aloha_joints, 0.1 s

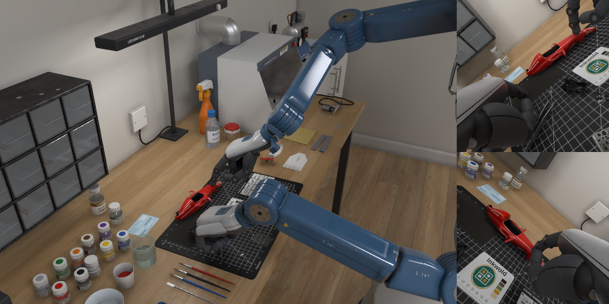R joints 78 -1 -110 82 -141 65 -86, 707 227 802, 0 1 -100, 99 16 0, 0, tips 46 111 134, 41 156 172, 8 57 91, -14 53 84, -31 53 77. L joints -3 27 13 106 32 -67 -7, 643 490 764, 6 0 -100, -100 5 -6, 0, tips 42 -112 134, 32 -171 166, 8 -50 103, -13 -47 95, -28 -47 89. Torso joints 427. Camera 238 1201 1568, 40 -76 -51, -89 -46 -1
[-0.056, 0.465, 0.221, 1.854, 0.565, -1.163, -0.126, 0.00, 0.042, -0.112, 0.134, 0.032, -0.171, 0.166, 0.008, -0.050, 0.103, -0.013, -0.047, 0.095, -0.028, -0.047, 0.089, 1.354, -0.011, -1.924, 1.424, -2.456, 1.133, -1.506, 0.00, 0.046, 0.111, 0.134, 0.041, 0.156, 0.172, 0.008, 0.057, 0.091, -0.014, 0.053, 0.084, -0.031, 0.053, 0.077, 0.427]

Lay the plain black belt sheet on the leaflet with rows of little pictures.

[-0.052, 0.468, 0.217, 1.848, 0.565, -1.174, -0.125, 0.00, 0.043, -0.111, 0.134, 0.033, -0.164, 0.171, 0.008, -0.050, 0.103, -0.013, -0.047, 0.095, -0.026, -0.047, 0.089, 1.354, -0.014, -1.924, 1.418, -2.441, 1.129, -1.522, 0.00, 0.046, 0.111, 0.134, 0.041, 0.154, 0.173, 0.007, 0.057, 0.091, -0.014, 0.053, 0.084, -0.031, 0.053, 0.077, 0.427]
